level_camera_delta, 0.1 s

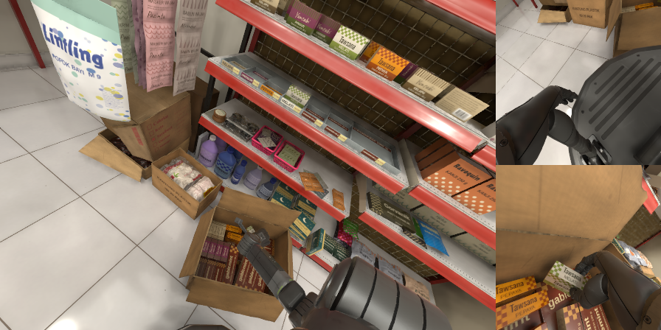R 343 838 329, 11 99 12, 82 -16 55, 23, tips 15 30 124, 24 68 125, 7 68 124, -10 43 56, -22 42 51. L -61 746 -222, 34 93 -16, 44 -31 -85, 96, tips 15 12 123, 21 -106 124, 4 -106 125, -13 -107 122, -28 -104 102. Base. Head -48 29. Camera 1050, 25 69 67, 94 -34 0

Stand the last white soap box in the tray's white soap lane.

R500496499500500500485t505538482i497480494m498481492r500499500l501500500 B500500500
